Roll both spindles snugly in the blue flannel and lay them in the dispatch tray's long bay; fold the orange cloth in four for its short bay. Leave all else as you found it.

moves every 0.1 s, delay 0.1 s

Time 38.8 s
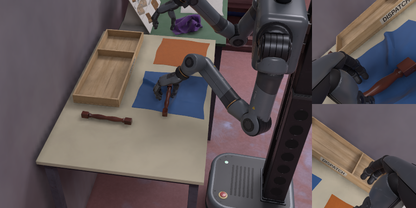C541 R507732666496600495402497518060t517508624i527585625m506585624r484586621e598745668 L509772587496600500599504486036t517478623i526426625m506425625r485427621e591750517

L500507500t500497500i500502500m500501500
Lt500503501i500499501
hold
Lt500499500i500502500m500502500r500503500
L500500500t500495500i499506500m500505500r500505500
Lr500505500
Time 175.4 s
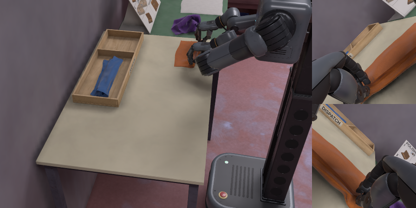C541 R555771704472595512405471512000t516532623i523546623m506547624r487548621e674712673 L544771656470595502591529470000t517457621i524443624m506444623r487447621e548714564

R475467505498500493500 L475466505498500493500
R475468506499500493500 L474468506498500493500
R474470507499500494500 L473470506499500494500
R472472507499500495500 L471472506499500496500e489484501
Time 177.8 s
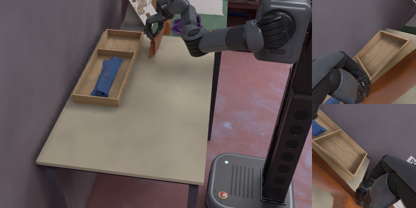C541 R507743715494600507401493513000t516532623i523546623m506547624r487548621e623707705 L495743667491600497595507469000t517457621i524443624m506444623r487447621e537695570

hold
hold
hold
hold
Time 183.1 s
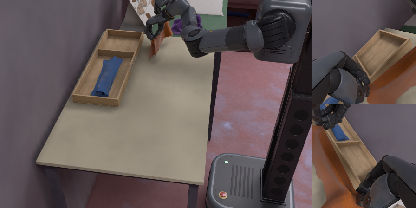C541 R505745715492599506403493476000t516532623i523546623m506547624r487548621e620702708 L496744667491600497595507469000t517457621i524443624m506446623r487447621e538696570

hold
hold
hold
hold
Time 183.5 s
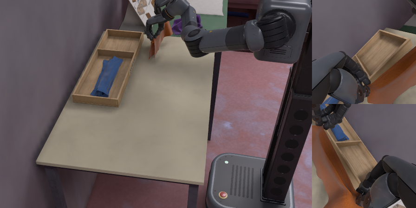C541 R505745715492599506403493476000t516532623i523546623m506547624r487548621e620702708 L496744667491600497595507469000t517457621i524443624m506446623r487447621e538696570

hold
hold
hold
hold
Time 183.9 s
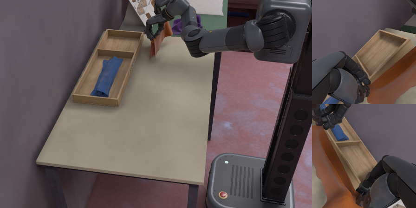C541 R505745715492599506403493476000t516532623i523546623m506547624r487548621e620702708 L496744667491600497595507469000t517457621i524443624m506446623r487447621e538696570

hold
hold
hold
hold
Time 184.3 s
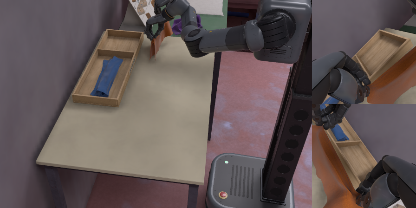C541 R505745715492599506403493476000t516532623i523546623m506547624r487548621e620702708 L496744667491600497595507469000t517457621i524443624m506446623r487447621e538696570

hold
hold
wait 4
R514500491500504500500 L514500489e494503487
R527499481500507499500 L528500479500499499500
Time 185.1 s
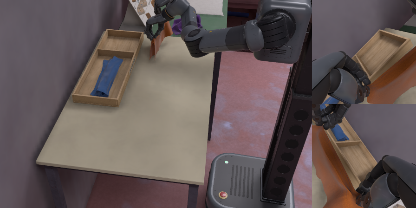C541 R505745715492599506403493476000t516532623i523546623m506547624r487548621e620702708 L496744667491600497595507469000t517457621i524443624m506446623r487447621e538696570

R534498476500509499500 L534500474
R534497476500509500500 L535500474500499499500
R533499477499509499500 L534501476499499499500
R532500477499509499500 L533502477499499499500e500510481
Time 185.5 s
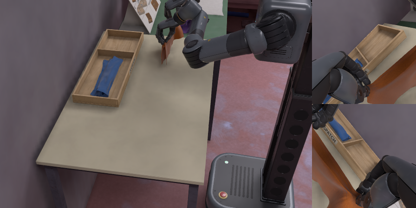C541 R519744705493600507401494489000t516532623i523546623m506547624r487548621e634702707 L511744656492600497595506471000t517457621i524443624m506446623r487447621e536701559

R532500477499509499500 L533502477499499499500e500509482
R533499477499509499500 L534501476499499498500e502510483
R533498476499509499500 L534500476e503511485
R529500478499508498500 L530502478499499498500e504510487
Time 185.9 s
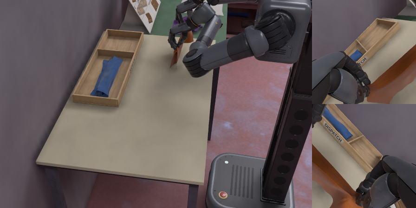C541 R533744695495600507400495503000t516532623i523546623m506547624r487548621e647704702 L525745646494600497596505472000t517457621i524443624m506446623r487447621e536706551

R513508488499506495500 L514510487498499495500
R494515497498503493500 L494517497498500493500
R478518504498501493500 L478519504498500493500
R470515507499500493500 L469515506499500494500
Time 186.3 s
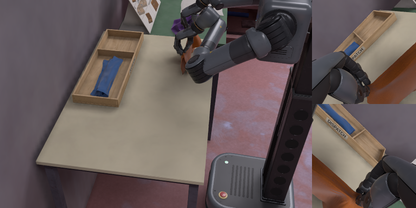C541 R537748690503600505401502511000t516532623i523546623m506547624r487548621e650706700 L529750641501600495596498472000t517457621i524443624m506446623r487447621e537709547

R467512507499499494500 L467512506499500494500
R468510506499499495500 L468510505499500495500
R469511506500500496500 L469511505500500495500e496492506
R469514506500500496500 L468514506500500495500
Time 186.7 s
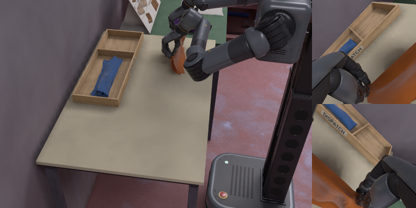C541 R523754693512599503401512510000t516532623i523546623m506547624r487548621e632709703 L516755644510599492596489473000t517457621i524443624m506446623r487447621e537708548

R469518506499500496500 L468517506500500496500
R470521506499500497500 L470520506500500497500
R472523505500500497500 L471521505500500497500
R473522505500500497500 L472520505499500497500
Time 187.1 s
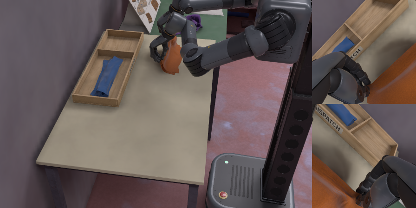C541 R510762696518598502402518510000t516532623i523546623m506547624r487548621e617712702 L502763647516598492595482473000t517457621i524443624m506446623r487447621e536706553

R473521506499500497500 L472519505499500497500
R474520506499500497500 L473518505500500497500
R477517505500500496500 L476515504500500496500
R482513504500500495500 L481511503500500495500
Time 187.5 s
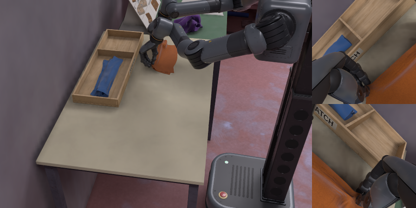C541 R499771698524597500403524510000t516532623i523546623m506547624r487548621e602713697 L491772649522597490593476473000t517457621i524443624m506446623r487447621e538704562

R490507502 L489504502
L497501500
L500499499
R501499500
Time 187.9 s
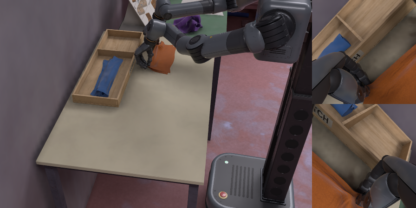C541 R495774698528596500404528509000t516532623i523546623m506547624r487548621e594713694 L487774650526596490592473473000t517457621i524443624m506446623r487447621e540701568

hold
Ri499493497m500496498
R499500500500500502500t502511497i500498499m500501499r500504500 L499500500500500502500t501497499i500504498m500498500r500497500
R499500500500500504500t501503499i501510501m500511500r499511501 L499500500500500504500t500507501i500497500m500493501r499491500
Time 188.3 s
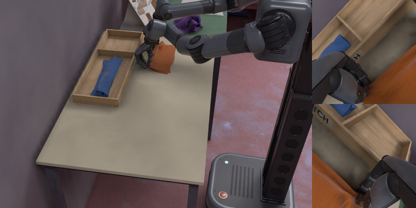C541 R495774698527596500404527510000t516532623i523546623m506547624r487548621e595713695 L487774650525596490593473473000t517457621i524443624m506446623r487447621e540701568

R499499500501500505500t501497500i501516502m500513500r499515500 L499500500501500504500t500514503i501493501m500489502r499489500
R498499500501500504500t501495500i502518500m500515500r499511500 L499499500501500504500t500515503i501492501r499491500
R498500500501500504500m500510501r499508500 L498499501501500505500t500509502
R498497500501500505500t500500501i500503500m500503501r500502500 L498498501501500505500t500503500i500499500m500499500
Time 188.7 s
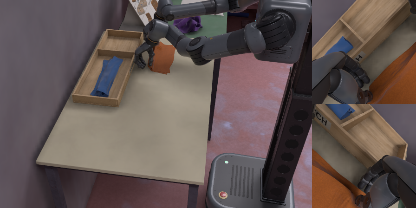C541 R494774699521598501403521510016t517530623i525562625m506562624r486562621e597714695 L486773650519598491594480473018t517470624i525436625m506436625r486436621e540702566

R499484500501500507500t500496500i500504500m500505500r499506500 L499485500501500506500t500506500i500495500m500495500r499494500e493498487
R501472500501500508500t500497500m500503500r500504500 L500471498501500508500t500501500i500499500m500499500r500498500e488495481
R503469497501498508500t500491500i501508500m500509500r499509500 L502467495502500508500t500506500i501494500m500494500r499494500e487495479
R503474495501495507500t500489500i501511500m500511500r499511500 L503471490502500507500t500510500i501490500m500490500r499491500
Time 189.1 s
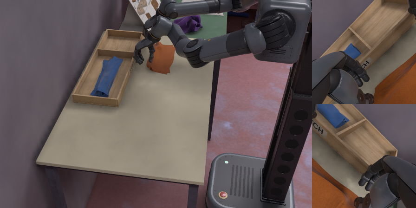C541 R493766699510599503401510510025t517526623i525567624m506567624r486568621e601714697 L485765650508599493596490473025t517474624i525433625m506433625r486432621e537702561

R502485492500490504500 L502478482501500504500m500490500r499490500
R503494489500486502500t500494500 L502485474501499502500t500507500
R503498487500483501500m500502500 L503488469
R504500487499483500500 L504489467
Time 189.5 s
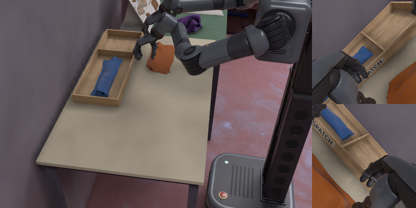C541 R495760695504600505400504493045t517516623i526577624m506577624r485578621e606712700 L486757641502600496596497474044t517484624i526423625m506423625r485422621e533702549

R505500487499483501500 L504488468500499501500
R505500488499483501500 L504489468e499498466
R505500488499483500500 L504489468501499500500e500496466
R504499487499483501500 L503489468501499500500
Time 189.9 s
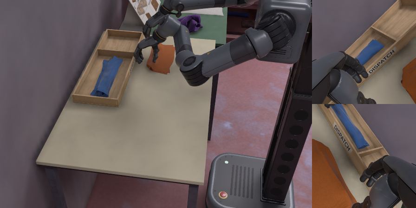C541 R496760690501600505405503468046t517515623i526578624m506578624r485578621e607710702 L488751627501600496597498475045t517484624i526422625m506422625r485422621e532703534

R504500487499483501500 L503490468500499501500
R504500488499483501500 L504489468500499501500
R504499488500483500500 L504489468
R505500488500483500500 L504489468501499500500
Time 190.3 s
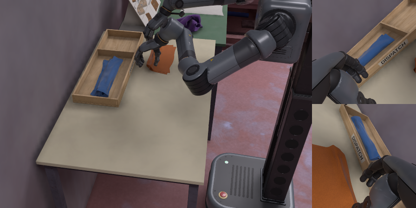C541 R498760684498600504417501444046t517515623i526578624m506578624r485578621e606708703 L489747613500600498597500476045t517484624i526422625m506422625r485422621e534702519

R504500488499483501500 L504489468501499501500e508492468
R504500488499483501500 L504489468e508489469
R504500487499483500500 L504489468500499501500e510489470
R504500487499482500500 L504489468
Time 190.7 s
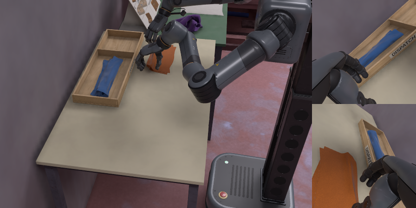C541 R499760678496600502434499425046t517515623i526578624m506578624r485578621e604707703 L491742599498600499597501477045t517484624i526422625m506422625r485422621e538698505

R505500488500483501500 L504489468501499501500
R504499488500483501500 L504489468
R504499487499483500500 L504489468
R504500488499484500500 L503489470500499500500
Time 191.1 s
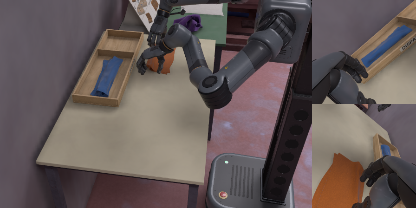C541 R501760673495600500457498410046t517515623i526578624m506578624r485578621e600706702 L493737584497600501598503478045t517484624i526422625m506422625r485422621e544693492

R503500493500490500500 L502493482
L501498494
hold
hold
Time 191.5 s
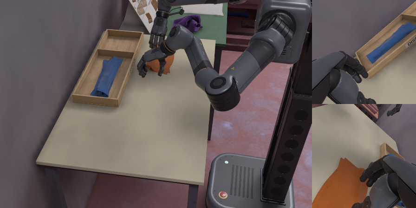C541 R502760670494600500468498405046t517515623i526578624m506578624r485578621e597706701 L493735578497600501598503479045t517484624i526422625m506422625r485422621e549689485

hold
R501514500500493500500
R502528500500487500500
R501533499500490500500
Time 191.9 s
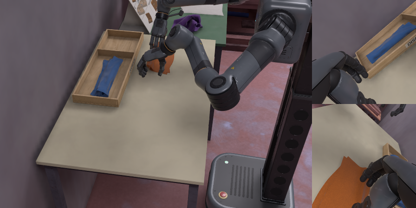C541 R503764670495600499474498403046t517515623i526578624m506578624r485578621e596707700 L493735578497600501598503479045t517484624i526422625m506422625r485422621e548689485

R500531500500495500500
R500522500
R500512500
R500507500
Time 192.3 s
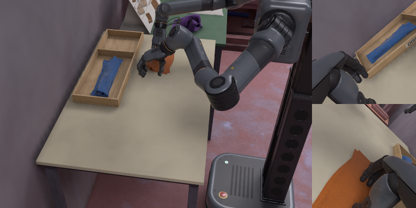C541 R503776670495600498481497402046t517515623i526578624m506578624r485578621e592710696 L493735578497600501598503479045t517484624i526422625m506422625r485422621e548689485

R500505500
R501505500
Rt500501500
hold
hold
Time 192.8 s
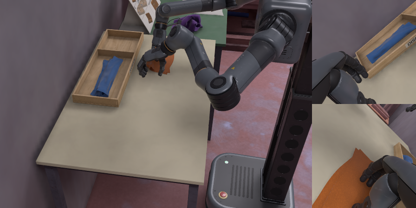C541 R503776670494600499481498402046t517515623i526577624m506578624r485578621e592710696 L493735578497600501598503479045t517484624i526422625m506422625r485422621e548689485

R500506499t500503500i500498500m500498500r500498500
R500507498t500506500m500499500r501494500
R500507498t501512499i500495500m500497500
R500507498t501518497i499492499m500496499
R500507498t502517497i499492499m500496499r500498500
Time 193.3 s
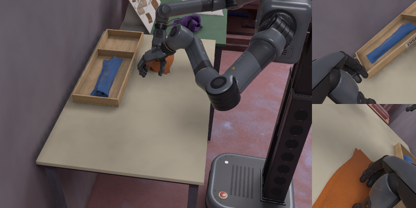C541 R502776670494600499481498402043t516517623i526576624m506576624r485573621e592711695 L494734578497600501598503479045t517484624i526422625m506422625r485422621e548689485

R500507498499500500500t501513498i499492499m500495499r500497500
R500506499499500500500i499493500m500496500r500496500
Rt500505500i500494500m500496500r500495500
R500505500t500505499i500494499m500496500r500495500
